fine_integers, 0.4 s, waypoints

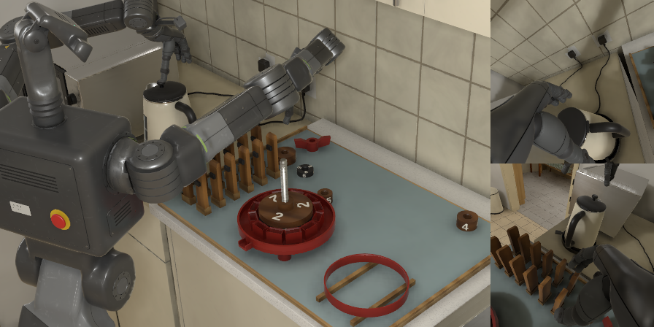R 549 -212 189, -40 6 -91, 15 99 0, 68, tips 15 5 124, 24 88 126, 6 88 126, -10 40 66, -21 39 60. L 530 49 288, 0 0 -100, -100 0 0, 96, tips 15 12 123, 21 -106 124, 4 -106 125, -13 -107 122, -28 -104 102. Base. Camera -1056 -1019 1186, 74 41 -53, 45 -89 -7
54870,-21209,18936,-2037,-27147,-469,6827,1486,481,12441,2401,8769,12550,612,8848,12574,-993,4006,6568,-2131,3873,5953,53039,4913,28795,22211,-22205,-32,9600,1507,1199,12309,2108,-10567,12423,400,-10620,12530,-1252,-10690,12154,-2813,-10438,10222,0,0,0

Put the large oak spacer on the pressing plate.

59071,-20867,14980,-8194,-26133,-1781,6847,1521,469,12431,2399,8786,12550,609,8865,12576,-996,4010,6584,-2103,3875,5953,53042,4902,28797,22217,-22208,-41,9600,1507,1198,12309,2108,-10565,12424,400,-10619,12530,-1252,-10690,12154,-2813,-10437,10222,-4,2,-1
